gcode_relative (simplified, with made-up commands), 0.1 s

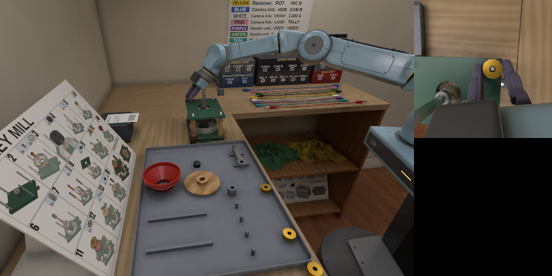R 854 -168 118, 56 27 -79, 44 -90 0, 27. Camera 710 713 451, 8 -86 -50, -100 -9 0

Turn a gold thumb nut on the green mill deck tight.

G91 G1 X1.0 Y1.0 Z-0.5 A0.0 B0.0 C-2.8 S20.6
